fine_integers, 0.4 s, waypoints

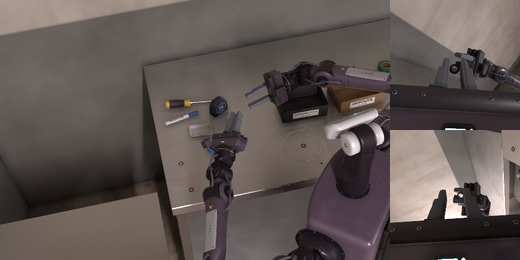R 503 -331 275, 56 82 -11, -33 9 -94, 28. L 512 -246 273, 20 -93 30, -88 -3 48, 17. Camera -122 864 1588, 40 -55 -73, -86 -51 -9
50259,-33119,27502,-15103,7581,-2070,2847,51187,-24569,27297,12297,-5476,10687,1679

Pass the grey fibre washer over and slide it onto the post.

51042,-30051,27770,-14667,7717,-1889,2847,51417,-24486,28318,11331,-4973,10742,1301
